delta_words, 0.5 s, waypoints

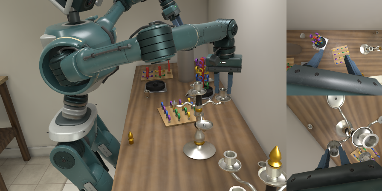R 240 389 847, 1 100 0, -93 1 37, 29. L 154 254 1249, 40 91 -12, -29 0 -96, 68. Base. Camera 1439, -4 41 91, 100 10 0

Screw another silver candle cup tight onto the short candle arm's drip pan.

R left 1 away 1 cw 5 close 29 L right 0 B500500500
